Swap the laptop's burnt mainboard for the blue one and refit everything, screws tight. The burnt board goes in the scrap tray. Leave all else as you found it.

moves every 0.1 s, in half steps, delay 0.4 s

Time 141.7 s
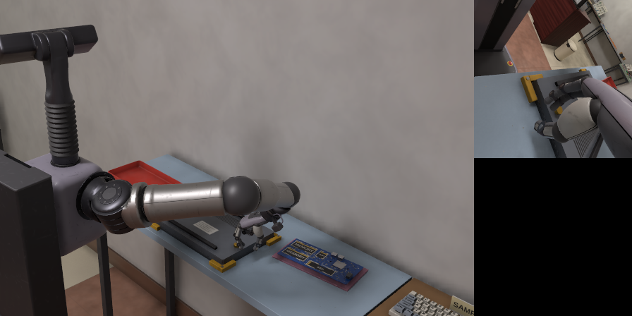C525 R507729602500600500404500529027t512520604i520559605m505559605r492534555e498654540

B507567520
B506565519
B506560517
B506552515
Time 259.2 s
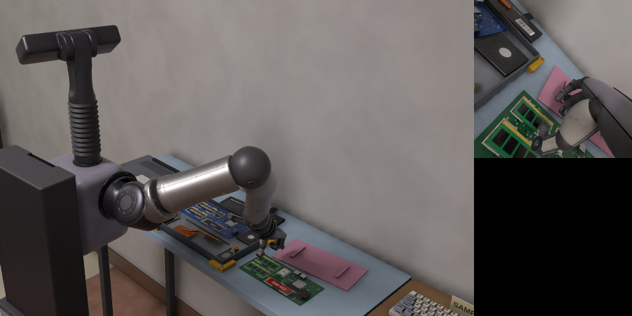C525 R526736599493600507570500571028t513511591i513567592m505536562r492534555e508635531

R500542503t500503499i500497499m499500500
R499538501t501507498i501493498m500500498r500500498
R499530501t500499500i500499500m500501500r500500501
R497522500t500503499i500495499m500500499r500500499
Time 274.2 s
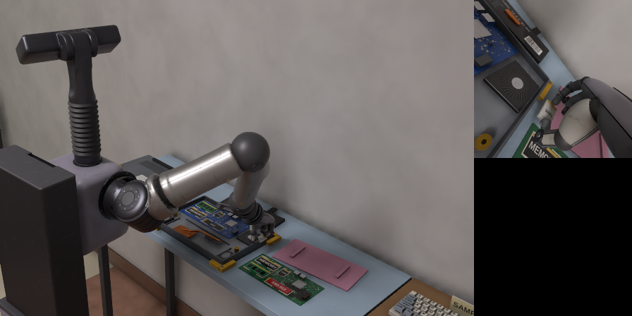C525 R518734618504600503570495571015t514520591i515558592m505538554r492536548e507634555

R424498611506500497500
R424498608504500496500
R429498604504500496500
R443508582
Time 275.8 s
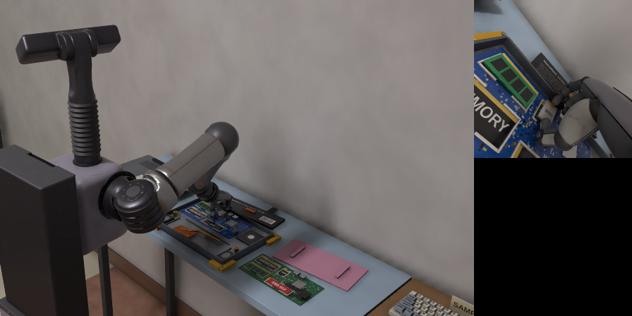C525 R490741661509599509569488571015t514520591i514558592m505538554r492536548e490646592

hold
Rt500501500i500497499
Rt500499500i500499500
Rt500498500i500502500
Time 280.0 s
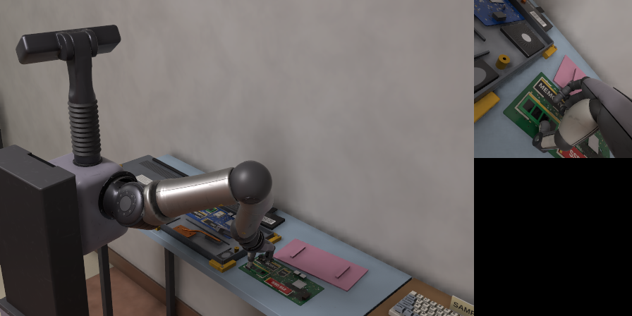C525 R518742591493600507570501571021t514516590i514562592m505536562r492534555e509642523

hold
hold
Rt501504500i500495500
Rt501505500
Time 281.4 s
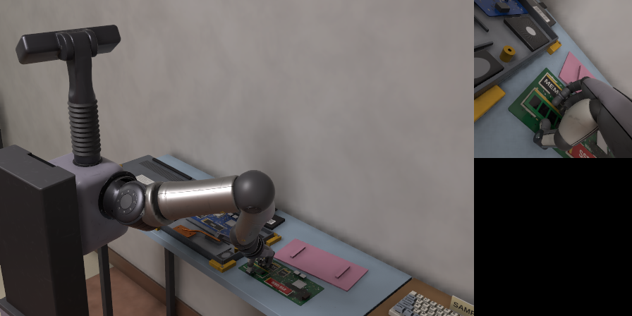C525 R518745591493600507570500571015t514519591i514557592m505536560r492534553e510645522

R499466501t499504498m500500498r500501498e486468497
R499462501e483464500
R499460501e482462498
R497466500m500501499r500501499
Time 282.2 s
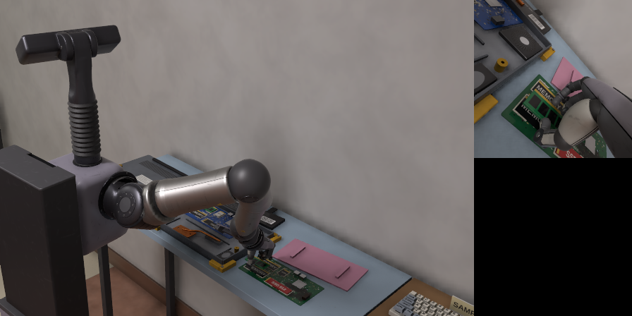C525 R518737591493599507570500571015t514520591i514558592m505536555r492535549e506636523

hold
hold
R483498523
R466498548501498499500
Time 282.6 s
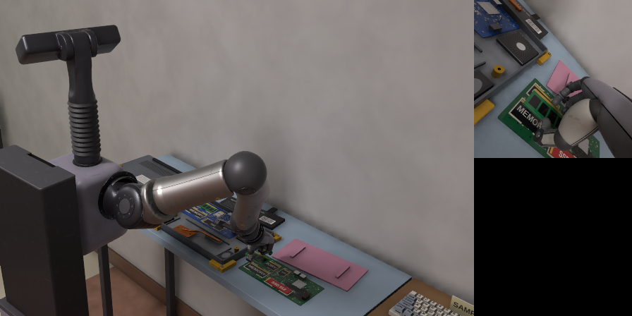C525 R518735591493599507570500571015t514520591i514558592m505537554r492536548e505634523

R447498580503498497500
R434498601
R424496614504500496500
R417496621504500496500e512514629
R414496624506500494500
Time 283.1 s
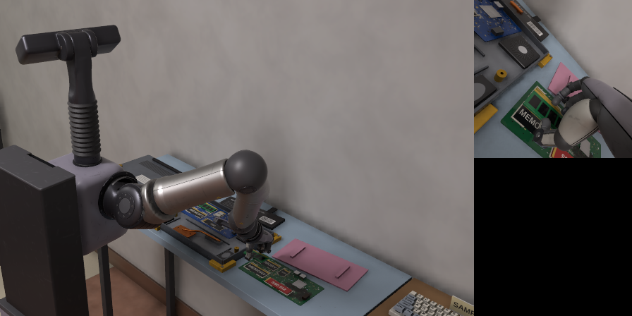C525 R515735595493600507570499572015t514520591i514558592m505537554r492536548e507635528

R414496624
R414496624507498496500
R414496624
R416498622507498496500e451518624
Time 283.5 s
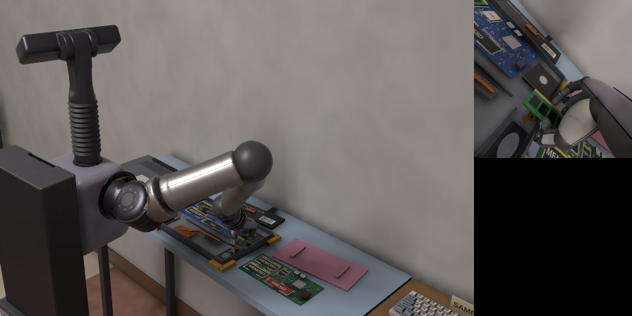C525 R503734614496600509570496572015t514520591i514558592m505537554r492536548e509637549

R416496622e443518616
R414498621506500497500e438524608
R416498617504500496500e434526599
R429506599504500496500
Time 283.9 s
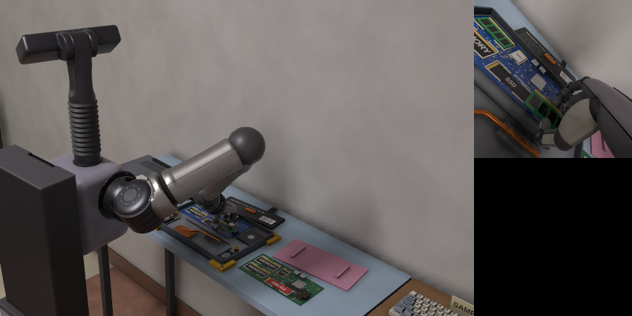C525 R490734635498599512569493572015t514520591i514558592m505537554r492536548e503638572

R446518576
R467532546504498499500
R484542521
R494538506
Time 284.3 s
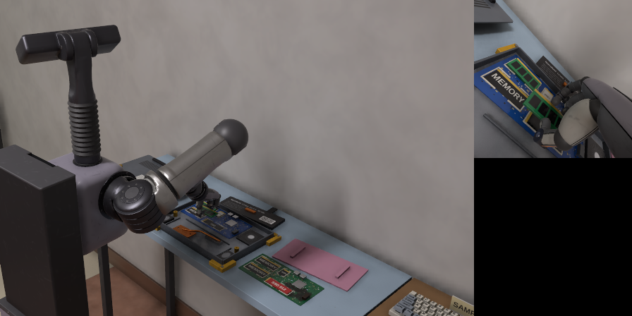C525 R476734655500599514569490572015t514520591i514558592m505537554r492536548e492642589

R500526500
R497512500
R497506500
R493502499
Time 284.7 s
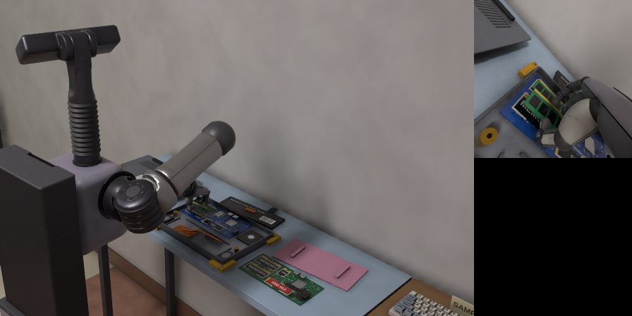C525 R471739662501599516568488572015t514520591i514558592m505537554r492536548e488648595

R489502497
R487502498
hold
hold
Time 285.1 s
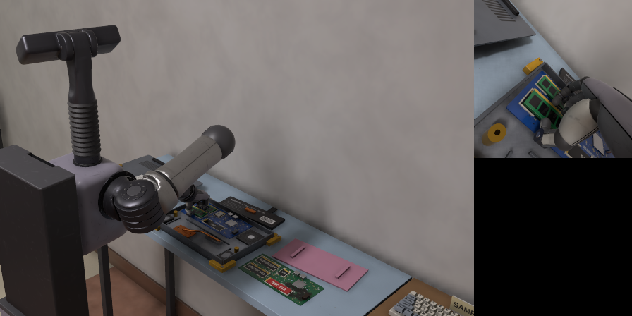C525 R471742663501599516568487572015t514520590i514558592m505537554r492536548e488649596

hold
Rt501502500i501495499
Rt500501500i500498500
Rt500499500i500501500
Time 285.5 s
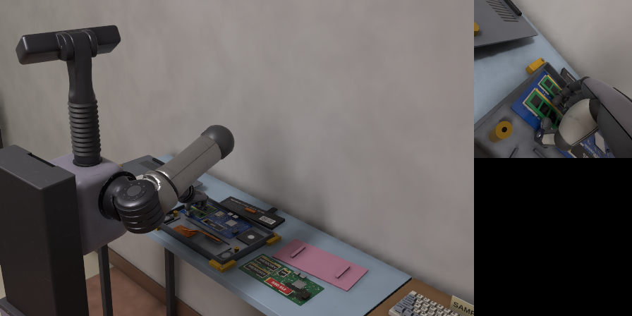C525 R470742662501599516568487572015t513521590i514559592m505537554r492536548e488650596

Rt500497500i500502500
Rt500496500i500504499
Rm500500501r500500501
Rm500499504r500499504
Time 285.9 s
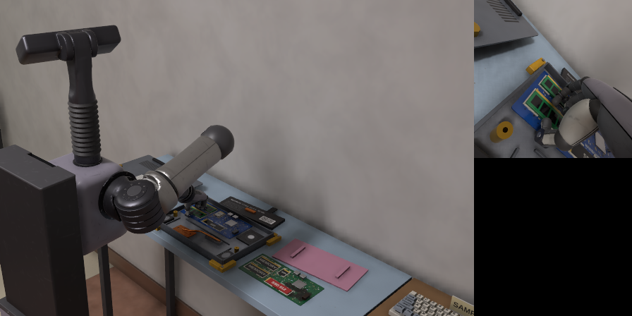C525 R469742662501599516568488572015t513521590i514559593m505537554r492536548e488650596

Rm500499506
R500498500m500500505r500499504
R500496500m500500504r500499503
R500488500r500499503
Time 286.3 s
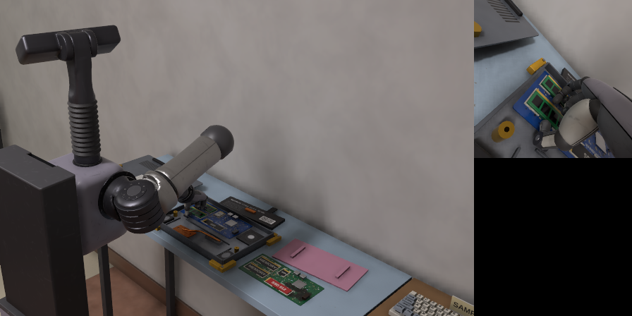C525 R469742662501599516568488572020t513517590i514563592m505537556r492535550e488650596

R499468499
R503448494
R519444470
R539456442497500500500
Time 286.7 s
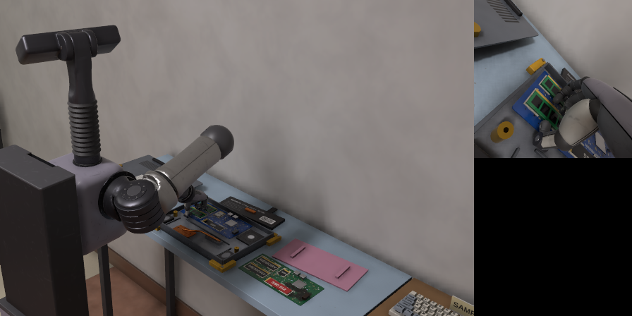C525 R469742662501599516568487572020t513517590i514563592m505536562r492534554e488649596

R560476413496502501500e556464425
R574490396496502504500
R580500387
R581504383496500504500
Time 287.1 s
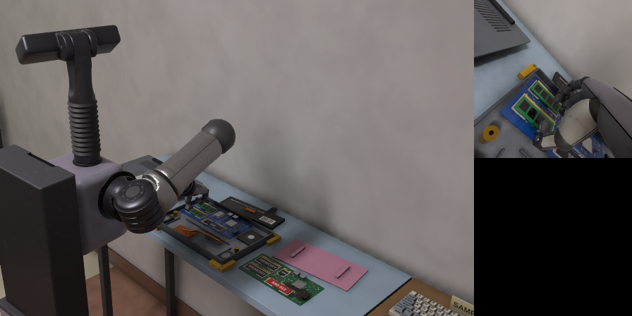C525 R472734659501599516568487572020t513517590i514563592m505536562r492533555e490642591

R580504382
R579504383494500503500e552492373
R579504383
R579504383496500504500
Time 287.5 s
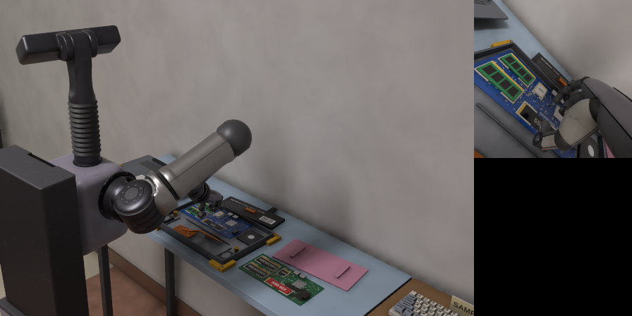C525 R485733641500599514569490572020t513517590i514563592m505536562r492533555e501638575

R580504382496500504500
R579504383
R579504383494502503500
R577504385
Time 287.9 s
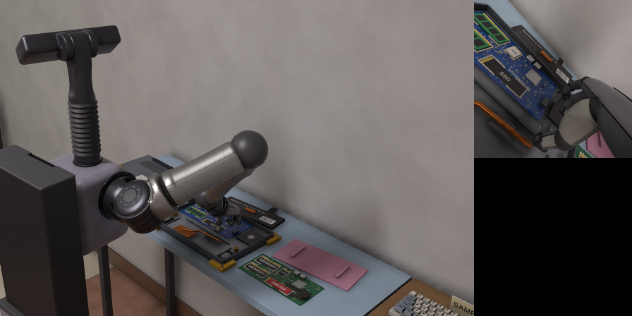C525 R499734621498599512569493572020t513517590i514563592m505536562r492533555e509638553

R579504386494500503500
R579506386496500504500
R579506386
R574506390496502504500
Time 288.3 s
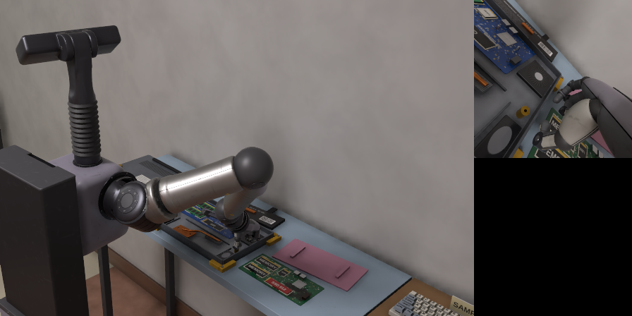C525 R512734602496599510569496572020t513517590i514563592m505536562r492533555e508637530

R564504406e473484459
R550502425496502501500e482484481
R530500454e490488496
R514500477497500500500e496490504
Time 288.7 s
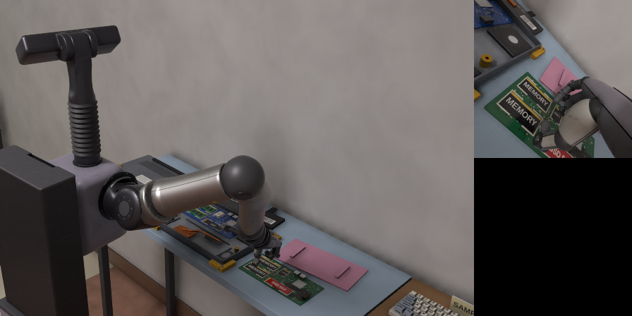C525 R525735583494599509569498572020t513517590i514563592m505536562r492533555e502634516

Re500496506
R500500500
hold
hold
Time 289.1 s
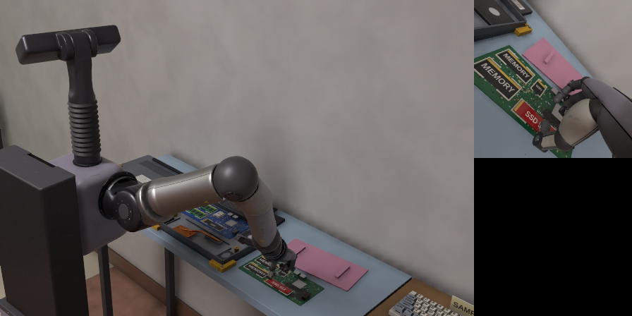C525 R532736573493599507569500572020t513517590i514563592m505536562r492533555e500632514

R499516501t500501500i499499499
R499532501t500503500i500496499m500500499r500501499
R499542501t500501500i500499499m500500501r499500500
R499540501t500503500i500497500m500500499r500500499
R499534501m500500501r500500501
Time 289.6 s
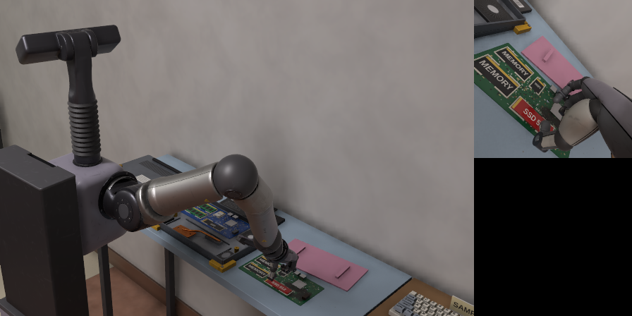C525 R532736573493600507569500572020t513517590i514563592m505536562r492533555e500632514

R497528500t500501500
Rt501501500
R499508501i500498500
Rt500499500i500500501
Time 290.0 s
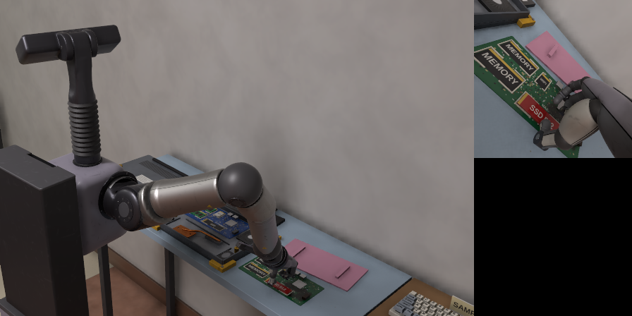C525 R532742573493600507569500572017t513519590i514560591m505536562r492534555e504638514

Rt500500501
Ri500501500
hold
Rt501505500i501495500
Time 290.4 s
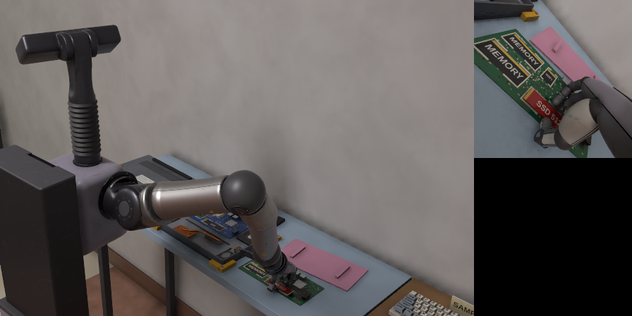C525 R532745573493600507569500572014t514521590i514558591m505536562r492534556e504641513

hold
Ri500495500
Ri500495500
Rt499499499i500498499
Rt500502498i501496498m500500498r500500498
R499498501m500500497
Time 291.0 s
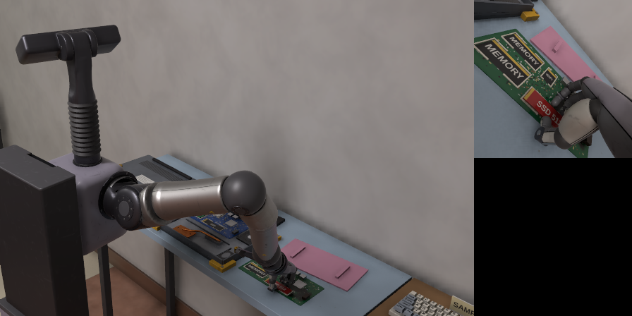C525 R532745573493600507569500572009t515524591i515555592m505536563r492534556e504641513

R499494501t501504498i501496498r500500497
R499490501t500504498m500500497
R499484501m500500497r500500498
R499476501r500500498
R499468501m500500497r500500498
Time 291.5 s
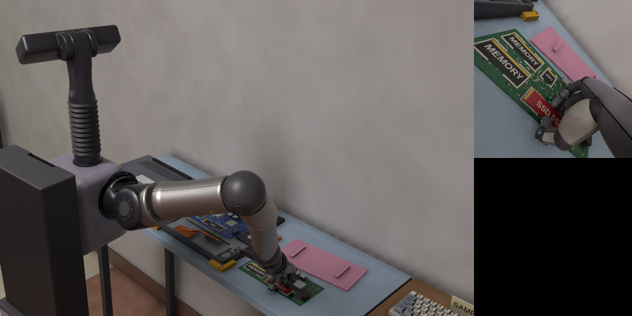C525 R532745573493600507569500572009t515523591i515553592m505536560r492534554e504640514

R499464501
R499462501m500500498r500500498
R499464501
R499468501
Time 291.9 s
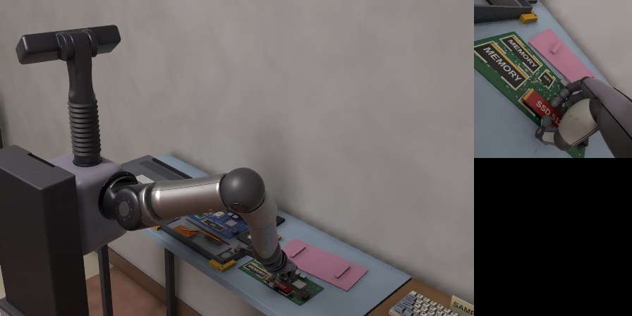C525 R532743573493600507569500572009t515524590i515554592m505536557r492534551e503637514

R497476500
Rm500501499r500501499
hold
hold
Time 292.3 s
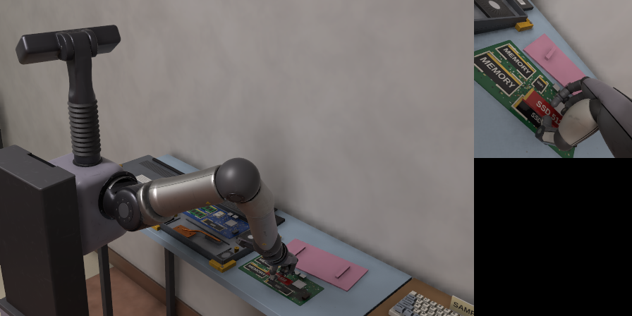C525 R532737573493600507569500572009t515524590i515554592m505537555r492534549e500632514

hold
R486498525
R469498551501500499500
R449498582503500497500
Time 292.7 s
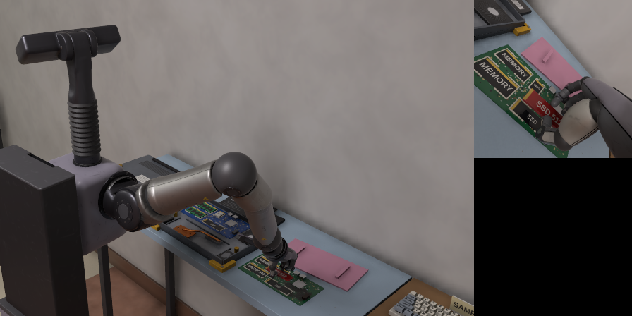C525 R532735573493600507569500572010t515524590i515554592m505537554r492535548e499631514

R433498603504500496500
R423496615504500496500
R419496620504498496500
R419498622504498496500
R417498624506498494500
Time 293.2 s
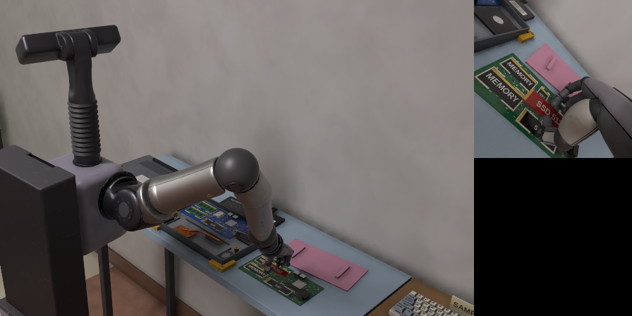C525 R527734582494600508569499572010t515524590i515554592m505537554r492535548e502630523

R416498625
R414496624507498496500
R414496624507498496500
R416496622
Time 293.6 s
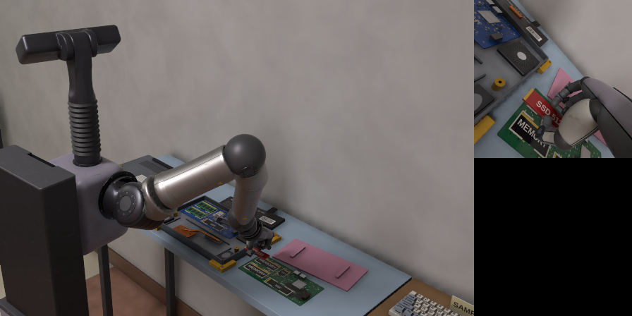C525 R514734601497599510569495572010t515524590i515554592m505537554r492535548e505629542

R417496624506500497500e455512620
R419498620504500496500e450516611
R429508601504498496500e456524594
R444518577
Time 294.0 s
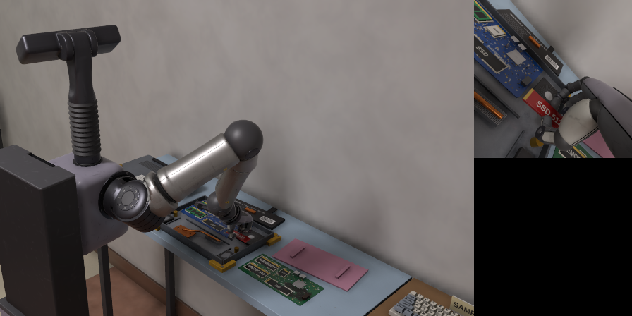C525 R501734622499599513568491572010t515524590i515554592m505537554r492535548e502630564

R467534546504500499500
R484542521503500500500
R496538507
R499524501
